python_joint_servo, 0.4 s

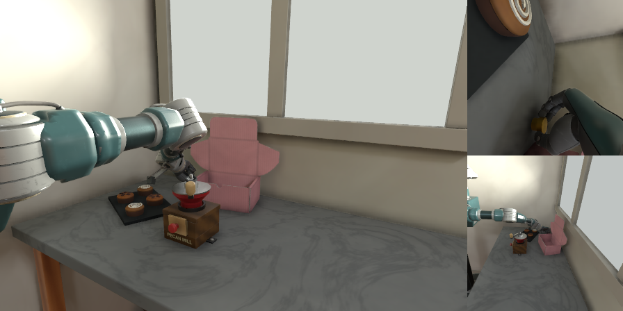R joints 93 5 -123 61 -133 35 -151, 760 44 28, 52 -40 -75, 62 79 0, 24, tips 15 27 124, 24 66 126, 6 66 125, -9 40 60, -21 40 54. Torso joints 655. Base. Camera -106 -576 398, 87 44 -23, 46 -89 1
arm.servo_j([1.628, 0.084, -2.152, 1.066, -2.319, 0.607, -2.629])
arm.gripper.move(0.024)
arm.move_thumb(0.015, 0.027, 0.124)
arm.move_index(0.024, 0.066, 0.126)
arm.move_middle(0.006, 0.066, 0.125)
arm.move_ring(-0.009, 0.040, 0.060)
arm.move_little(-0.021, 0.040, 0.054)
torso.move(0.655)
base.move(0.000, 0.000, 0.000)

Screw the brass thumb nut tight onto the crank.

arm.servo_j([1.663, 0.087, -2.138, 1.170, -2.355, 0.684, -2.562])
arm.gripper.move(0.009)
arm.move_thumb(0.017, 0.040, 0.121)
arm.move_index(0.023, 0.060, 0.124)
arm.move_middle(0.006, 0.061, 0.123)
arm.move_ring(-0.010, 0.041, 0.057)
arm.move_little(-0.021, 0.041, 0.052)
